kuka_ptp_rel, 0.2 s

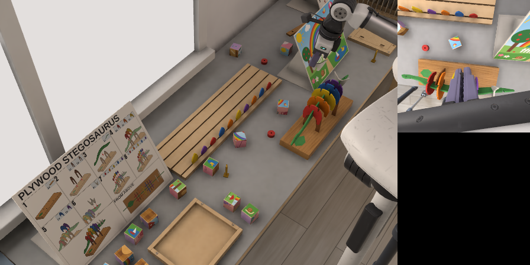R joints 90 101 -67 113 111 -94 -5, 631 -191 228, 18 13 -98, 56 -83 0, 3. Torso joints 529. Base. Camera -103 800 1232, 53 -38 -75, -59 -81 -1

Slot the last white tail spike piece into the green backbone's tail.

PTP_REL {A1 4.33, A2 -0.18, A3 -0.59, A4 -3.55, A5 -1.32, A6 -0.93, A7 -0.79}
GRIP(0.2)
